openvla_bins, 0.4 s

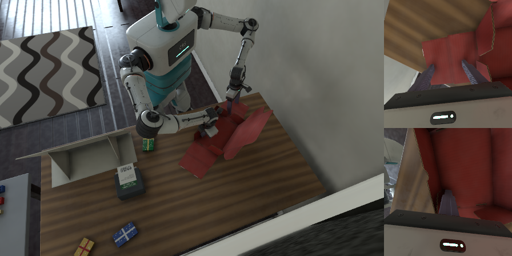R 64 35 1180, -7 35 93, 58 77 -25, 0. L 256 -133 1298, 8 59 81, -56 70 -45, 90. Base. Camera 1042, 3 -52 -85

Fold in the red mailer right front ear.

135 129 125 128 128 127 1 128 128 128 128 128 128 179 128 128 128
